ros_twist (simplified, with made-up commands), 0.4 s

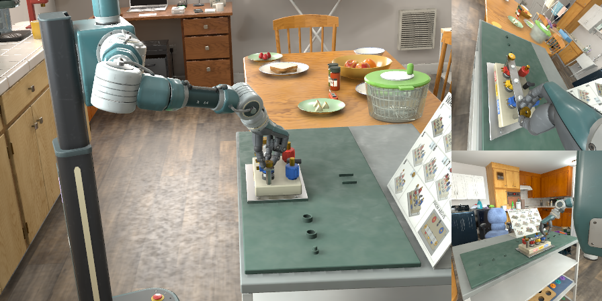R 363 -388 916, -1 1 -100, 86 50 -1, 14, tips 15 31 124, 25 58 125, 7 63 125, -10 43 56, -22 42 51. Base. Camera -217 -1800 1548, 29 88 -36, 94 -33 -5

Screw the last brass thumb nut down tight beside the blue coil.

twist: {linear: {x: 0.002, y: 0.002, z: 0.000}, angular: {x: 0.01, y: 0.00, z: -1.22}}
gripper: {position: 0.000}
thumb: {thumb_x: 0.001, thumb_y: 0.010, thumb_z: -0.003}
index: {index_x: -0.002, index_y: -0.005, index_z: 0.000}
middle: {middle_x: -0.001, middle_y: -0.004, middle_z: -0.002}
ring: {ring_x: 0.000, ring_y: 0.000, ring_z: 0.000}
little: {little_x: 0.000, little_y: 0.000, little_z: 0.000}
cmd_vel: {linear: {x: 0.000, y: 0.000}, angular: {z: 0.000}}
